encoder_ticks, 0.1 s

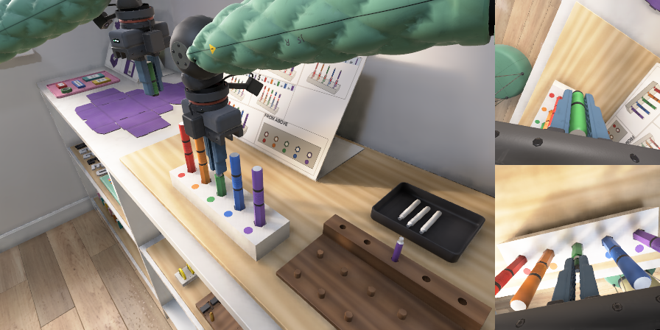R joints 115 4 -102 101 -68 76 -77, 594 249 120, 0 0 -100, -19 -98 0, 7. L joints 107 73 -85 114 103 -107 138, 635 462 217, 0 0 -100, 99 10 0, 17. Torso joints 485. Camera 277 -103 435, 62 55 -56, 63 -78 -6
3356,2097,892,3202,1279,2915,1168,7,3268,2882,1081,3340,3221,827,3621,17,485

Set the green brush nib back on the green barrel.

3356,2097,892,3201,1280,2916,1167,24,3268,2882,1081,3339,3221,827,3621,12,485
